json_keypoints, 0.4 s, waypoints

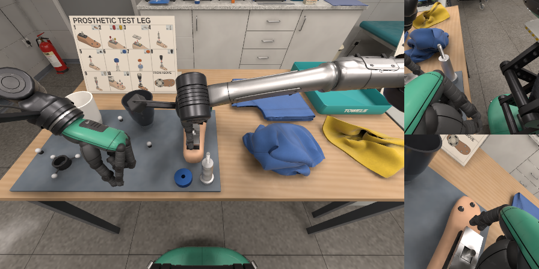R 458 31 908, 0 1 -100, 100 0 0, 94, tips 15 -8 124, 24 101 126, 6 102 125, -10 40 66, -22 39 59. L 290 176 941, -47 -8 -88, -18 98 0, 0, tips 14 -39 125, 18 -50 125, 6 -44 73, -10 -40 65, -22 -39 59. Base. Head 0 42. Camera 148 0 1266, 63 0 -77, 0 -100 0
{"right": {"points": [458.9, 29.8, 1027.6, 401.3, 30.8, 907.8, 515.6, 30.8, 907.4], "thumb": [14.9, -7.6, 124.4], "index": [23.8, 101.3, 125.8], "middle": [6.3, 102.0, 125.1], "ring": [-9.9, 40.0, 65.8], "little": [-21.7, 39.1, 59.4]}, "left": {"points": [346.1, 186.1, 1047.1, 288.5, 186.1, 941.4, 292.0, 166.5, 941.3], "thumb": [14.3, -38.8, 124.9], "index": [17.5, -50.3, 125.3], "middle": [6.2, -43.5, 73.5], "ring": [-10.0, -40.5, 65.4], "little": [-21.5, -39.5, 58.8]}, "base": [0.0, 0.0, 0.000], "head": [0.000, 0.732]}

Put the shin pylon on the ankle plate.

{"right": {"points": [429.0, 30.2, 1067.6, 384.0, 30.6, 947.8, 472.9, 30.9, 947.4], "thumb": [15.1, 6.9, 124.8], "index": [23.7, 92.3, 125.8], "middle": [6.2, 86.2, 125.1], "ring": [-9.9, 40.0, 65.9], "little": [-21.5, 39.1, 59.5]}, "left": {"points": [345.4, 186.1, 1046.3, 287.7, 186.4, 940.5, 291.3, 166.2, 940.5], "thumb": [14.7, -42.0, 124.0], "index": [17.1, -51.6, 125.1], "middle": [6.2, -43.5, 73.6], "ring": [-10.0, -40.5, 65.6], "little": [-21.3, -39.5, 58.8]}, "base": [0.3, -0.2, 0.000]}
